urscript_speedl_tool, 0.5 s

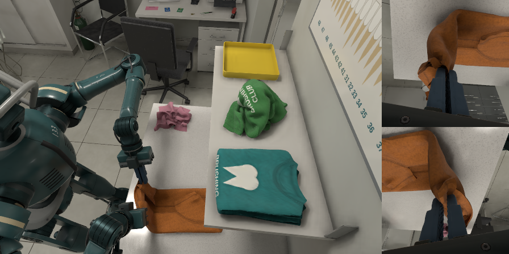R -168 760 246, 16 85 49, -98 20 -3, 7. L -170 759 359, 19 85 -49, 98 -21 2, 3. Base. Camera 1813, 0 78 62, 100 0 0

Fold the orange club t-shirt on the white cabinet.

speedl(in_tool([0.029, -0.158, 0.037, 0.05, -0.01, -0.03]), a=5) # right
rq_move(238) # right
speedl(in_tool([0.020, 0.157, 0.045, -0.05, 0.02, 0.04]), a=5) # left
rq_move(254) # left
set_base([0.000, 0.000, 0.000])
